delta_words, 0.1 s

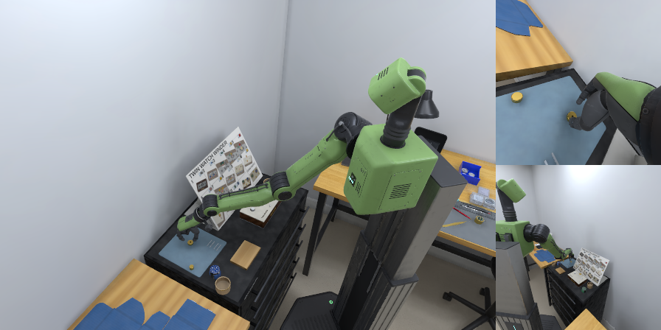R -229 1216 924, 0 100 0, -100 0 2, 19, tips 15 23 124, 15 70 126, 6 44 74, -10 40 66. Base. Camera 2147, 1 66 76, 100 -2 0

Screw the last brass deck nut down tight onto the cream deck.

R right 2 down 8 away 3 open 1t500500500i500500500m500500500r500500500 B500500500
